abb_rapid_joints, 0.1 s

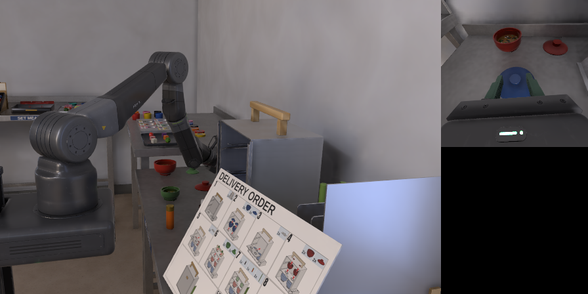R joints -42 75 74 -129 33 -29, 656 466 818, 82 17 -54, 20 -98 0, 50. Torso joints 508. Base. Camera 167 -1004 1306, 27 93 -24, 96 -28 3
MoveAbsJ [-42.1,75.1,73.6,-128.8,33.1,-28.6], vmax, fine, tool0;
g_MoveTo 49.9;
Set_torso [507.9];
Set_base [0.0,0.0,0.0];

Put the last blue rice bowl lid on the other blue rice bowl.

MoveAbsJ [-41.6,77.3,70.9,-129.1,32.6,-28.8], vmax, fine, tool0;
Set_base [0.0,-0.2,0.0];
